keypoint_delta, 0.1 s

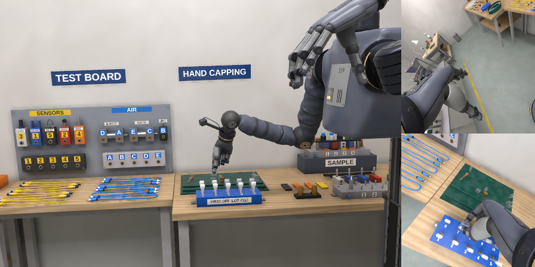R 41 387 1406, -23 93 -27, -5 27 96, 2, tips 15 34 124, 17 56 126, 6 45 63, -10 43 56, -22 42 51. L 219 20 630, 0 100 0, 100 0 4, 96, tips 15 12 123, 21 -106 124, 4 -106 125, -13 -107 122, -28 -104 102. Base. Camera 505, -1 17 99, 100 4 0

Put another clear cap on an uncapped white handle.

R500507497500501503501499495t501509497i501491497m500499501r500500500l501500500 L500500500 B500500500
